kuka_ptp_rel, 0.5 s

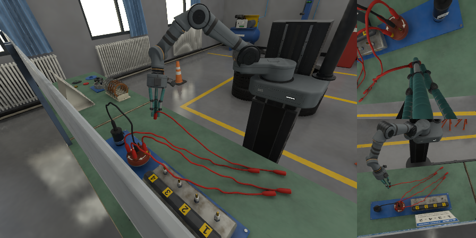R joints 58 -13 46 89 23 50 -109, 549 -377 167, 38 19 -91, 42 -91 -1, 20. Torso joints 801. Base. Camera 938 231 619, -55 -61 -57, -71 70 -7

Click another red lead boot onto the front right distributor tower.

PTP_REL {A1 0.08, A2 2.39, A3 13.64, A4 -17.08, A5 12.08, A6 15.66, A7 -4.25}
GRIP(0.0)
